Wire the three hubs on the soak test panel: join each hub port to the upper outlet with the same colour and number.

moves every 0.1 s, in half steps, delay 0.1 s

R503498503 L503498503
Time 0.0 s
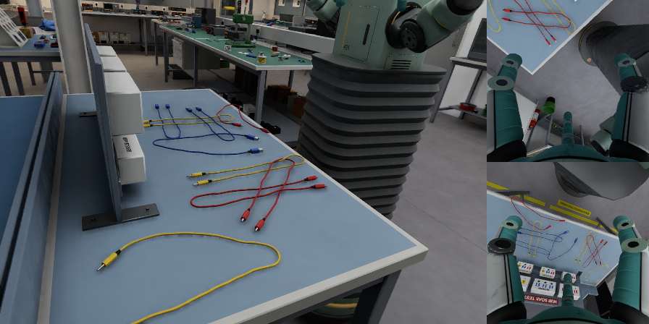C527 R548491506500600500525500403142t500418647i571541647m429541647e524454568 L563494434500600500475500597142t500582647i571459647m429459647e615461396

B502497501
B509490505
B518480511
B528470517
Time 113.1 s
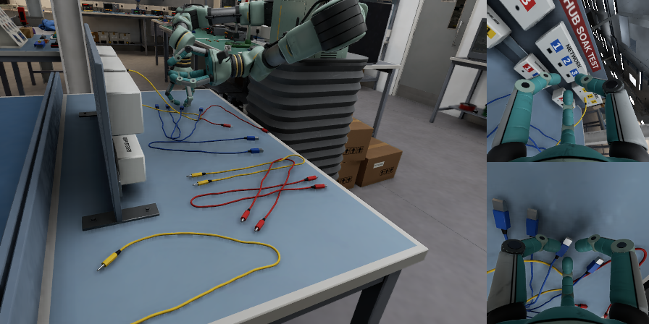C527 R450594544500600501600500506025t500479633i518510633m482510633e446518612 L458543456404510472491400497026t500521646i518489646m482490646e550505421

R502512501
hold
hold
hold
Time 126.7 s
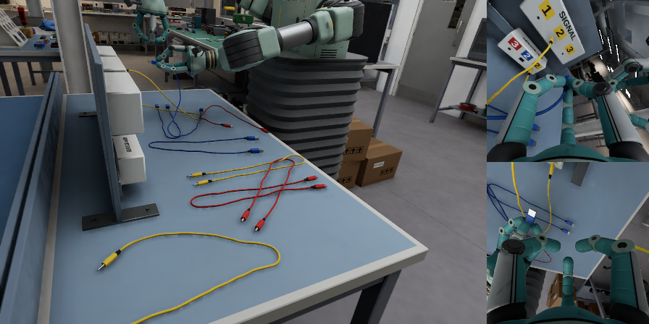C527 R425536533491600498472500596026t500479632i518511632m482511633e451473602 L436548516403508477492400498008t500508645i511494646m486492646e504527463

R504496502
R505496504500502500500
R513498516498514499500
R521500533497532497500 L504498500501500498500
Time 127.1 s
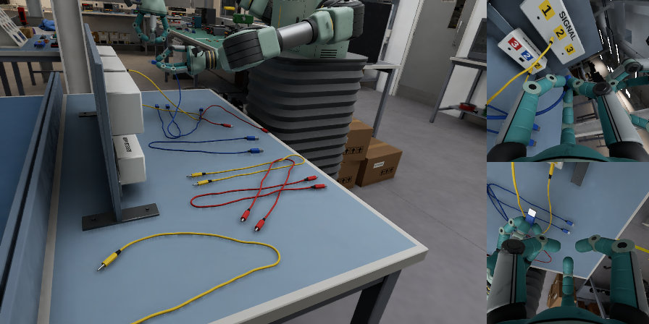C527 R425536534491600498473500596026t500479632i518511632m482511633e451473603 L436548516403508477492400498008t500508645i511494646m486492646e504527463

R537502562495558496500 L519508495501496494500
R549504584496580494500 L537522490501488487500
R559504601495596491500 L558546481503478477500
R562504605496600489500 L563564475504472471500
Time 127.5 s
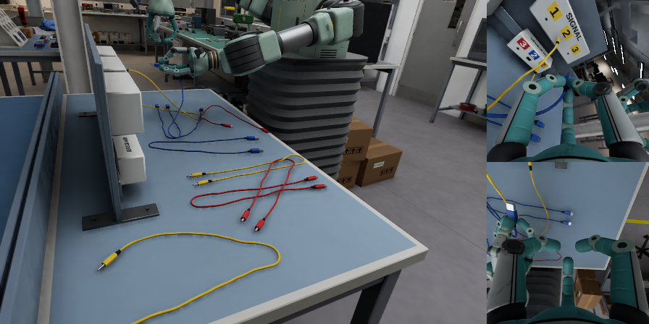C527 R431537545493600498509502600026t500479632i518511632m482511633e451474612 L439551515404513473488401497008t500508645i511494646m486492646e505530462

R560504604498602490500 L535586465502476475500e526568505
R559506600499598491500 L491596459500486485500e510516498
R553506588501590494500 L447596456e489472495
R545504574501576494500 L425586457e480458502
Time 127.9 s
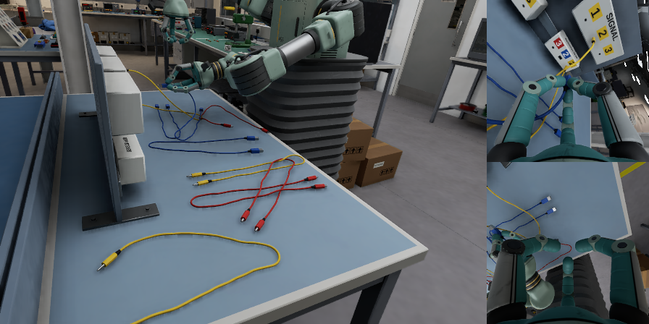C527 R442538563497600499564503577026t500479632i518511632m482511633e453478631 L443567509411526462475403494008t500508645i511494646m486492646e510543463

R534502554502556494500 L422566460e476460509
R523500534502536496500 L426544464t500491495i487507492m514508492e477462512
R514498517501518498500 L437524469t500490494i485508491m516509491e480468511
L448514473t500491495i487507492m514508492e481472514
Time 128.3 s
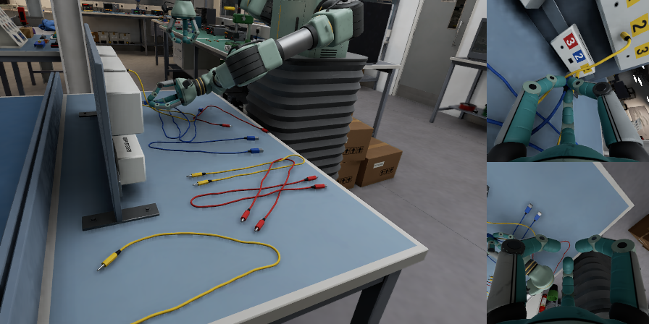C527 R447539573500600500585500552026t500479632i518511632m482511633e456480642 L429579502411525461475403494008t500508645i511495646m486492646e506537464

L463508480t500493496i489506494m513507493
L477504488
L490502493
hold
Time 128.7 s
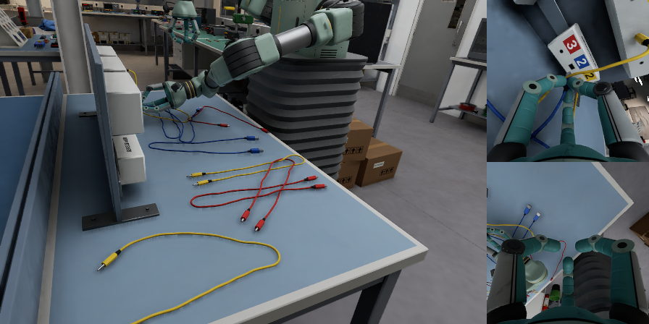C527 R447539573500600500586500551026t500479632i518511632m482511633e457481643 L422580498411526462475403494008t500508645i511495645m487492646e504533466

hold
hold
hold
hold
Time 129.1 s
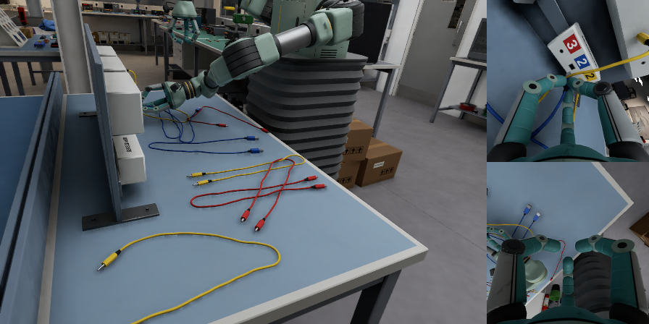C527 R447539573500600500586500551026t500479632i518511632m482511633e457481643 L422581498411526462475403494008t500508645i511495645m487492646e504533466

hold
hold
L503498497
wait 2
L503496499
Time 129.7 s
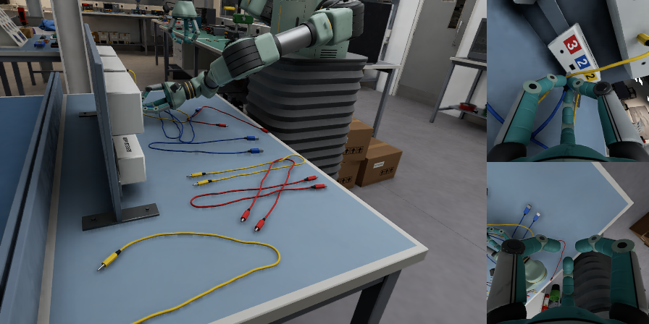C527 R447539573500600500586500551026t500479632i518511632m482511633e457481643 L422581498411526462475403494008t500508645i511495645m487492646e504533466

hold
L501496498
L493496495
L487496490
L481496488
L479496489
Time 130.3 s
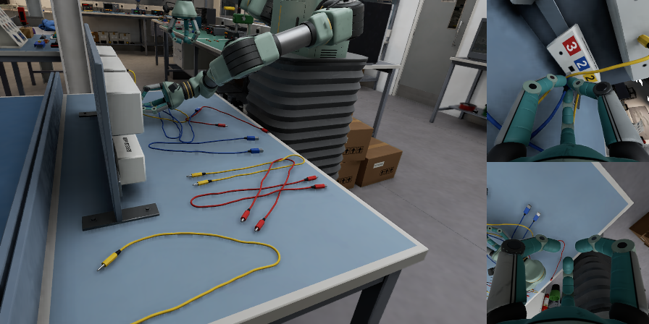C527 R447539573500600500586500551026t500479632i518511632m482511633e457481643 L420581497411526462475403494008t500508645i511495645m487492646e504532466

L481496489
L484496491
L490498493
L492498494501498503500
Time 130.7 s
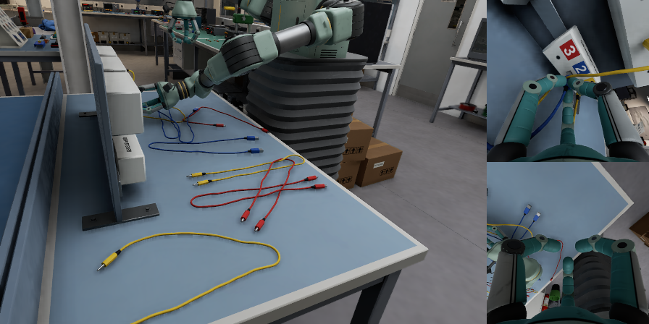C527 R447539573500600500586500551026t500479632i518511632m482511633e457481643 L417580495411526462475403494008t500508645i511495645m487492646e503531466

L494498493500498504500
L492498492t500491495i487506493m514509492
L492498492498500504500t500490495i485507492m516510491
Lt500489494i484508490m517510490
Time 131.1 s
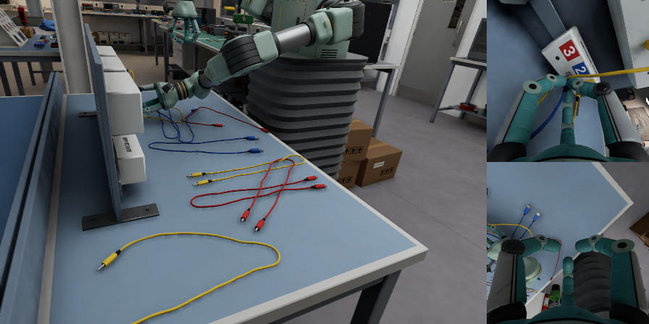C527 R447539573500600500586500551026t500479632i518511632m482511633e457481643 L416580495411524461476403493007t500507645i511495645m487492646e503532467

hold
hold
hold
hold
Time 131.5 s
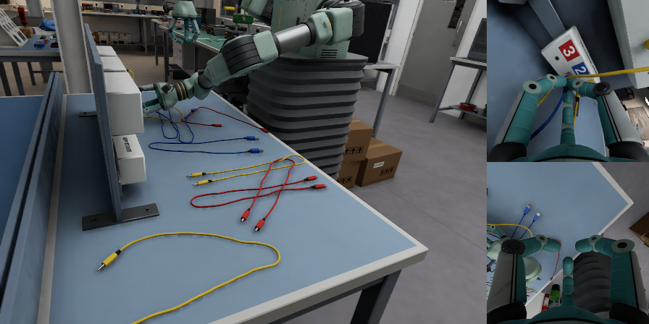C527 R447539573500600500586500551026t500479632i518511632m482511633e457481643 L416581495411524461477403494007t500507645i511495645m487492646e503532467

L493496491
L488494486
L481494483
L479494482
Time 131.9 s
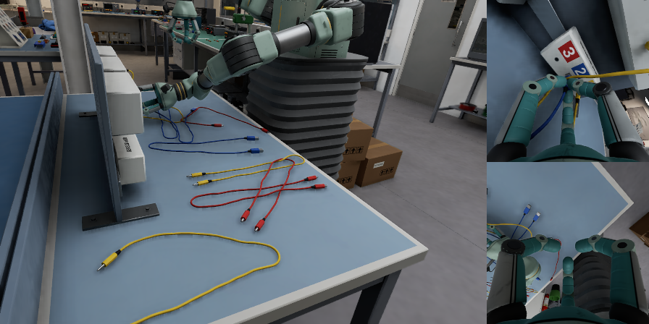C527 R447539573500600500586500551026t500479632i518511632m482511633e457481643 L415581495411524462477403494007t500507645i511495645m487492646e503532467

L478494480
L478494480
hold
hold
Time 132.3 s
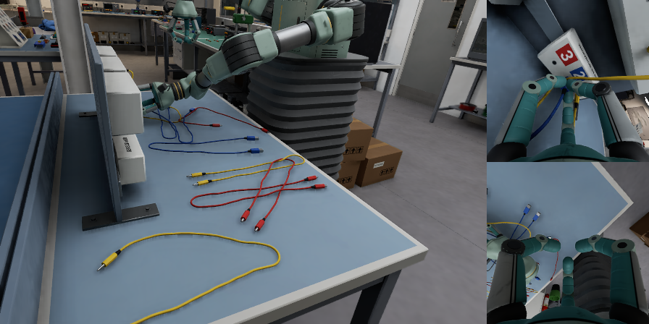C527 R447539573500600500586500551026t500479632i518511632m482511633e457481643 L413580494411524462477403494005t500505643i511495644m487493646e502531468

hold
hold
hold
L495498491
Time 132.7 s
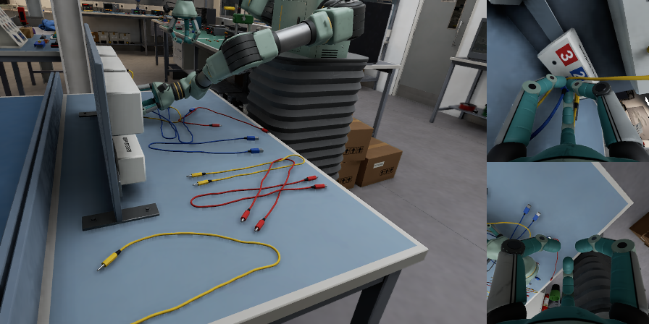C527 R447539573500600500586500551026t500479632i518511632m482511633e457481642 L413580494411524462476403494005t500505643i511495644m487493646e502530468

L500500496
L505502498
L506502501
L506502501
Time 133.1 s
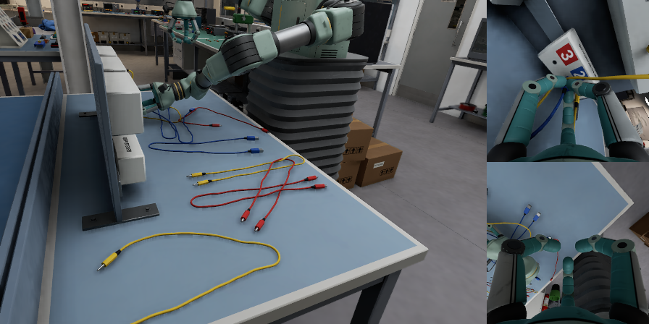C527 R447539573500600500586500551026t500479632i518511632m482511633e457481642 L413580494411523461477403494005t500505644i511495645m487493646e502531468

hold
hold
hold
hold
Lt500493496i486506492m516508491
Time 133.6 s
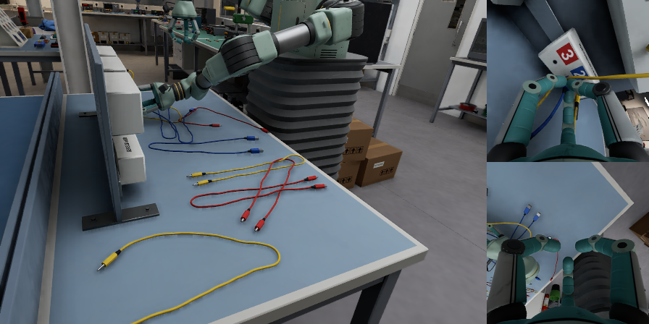C527 R447539573500600500586500551026t500479632i518511632m482511633e457481643 L414580494411523461477403494006t500506644i511496645m487493646e502532468

Lt500502499i494501497m508503496
Lt500511502i504496501m499498500
Lt500514503i507494502m496496501
Lt500513503i507492502m495495501
Lt500506501i507493502m496495501
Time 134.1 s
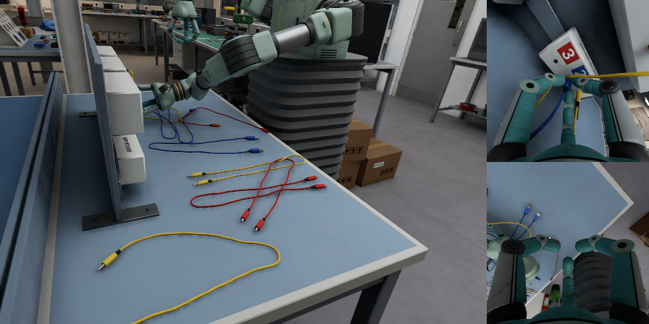C527 R447539573500600500586500551026t500479632i518511632m482511633e457481643 L414581494411523461477403494018t500518646i515494645m484492646e503532468

Li505494502m498498500
Li504494502m500500499
L504498500m500501500
L510496502m500501500
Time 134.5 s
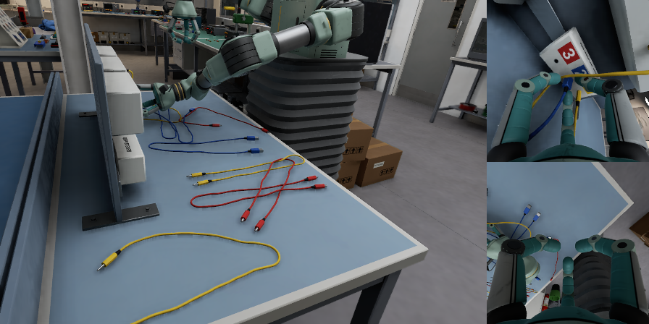C527 R447539573500600500586500551026t500479632i518511632m482511633e457481643 L414581494411523461477403494027t500521647i520488647m482489646e503532468

L517496505
L525494508i498502499e501500498
R509502489 L539488515i498503499e502500494
R519512476 L557476525i498503499
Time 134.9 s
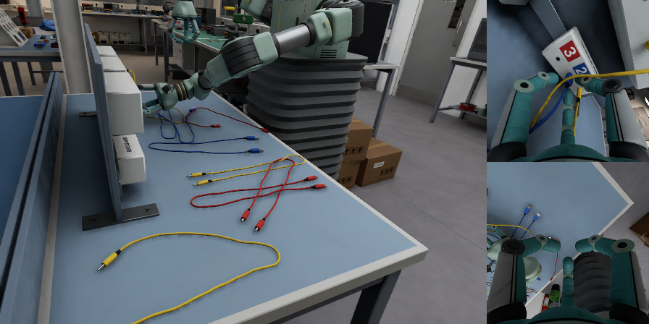C527 R447539573500600500586500551026t500479632i518511632m482511633e457481643 L417581495411524461477403494028t500521647i520487647m482490647e503532467

R535528450 L572454529501502503500
R552544424 L581426528499504506500i499501500
R563556403 L582406507498508510500
R569560395 L578398477499508513500
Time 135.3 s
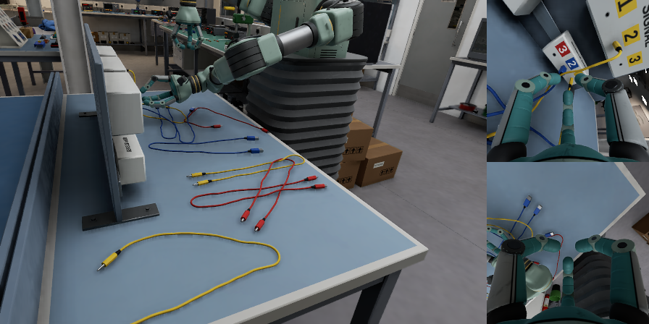C527 R453545564500600500586500551026t500479632i518511632m482511633e454482636 L429572500410522463479402494026t500521647i519489647m482490647e506533463

R568566398 L571402441499508513500e547448411
R564574406 L565406419500508511500
R553590423 L561414409498508510500
R539608445 L559418408498508510500
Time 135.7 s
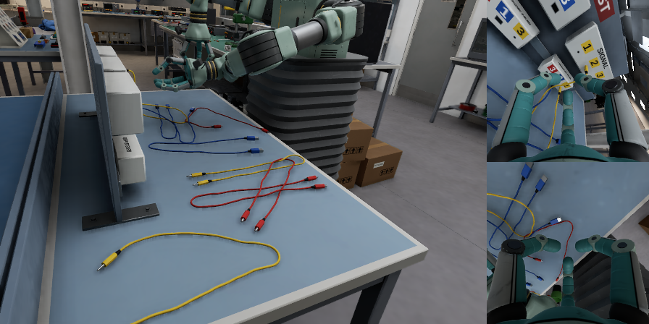C527 R464557546500600500586500551026t500479632i518511632m482511633e447489616 L441555491407516468485401496026t500521647i518489647m482490647e514526449

R524616469 L552430420499506508500
R511612490 L539444440499504506500e559444445
R504590500 L524464465500502504500e536458467
R501562503 Le518480484
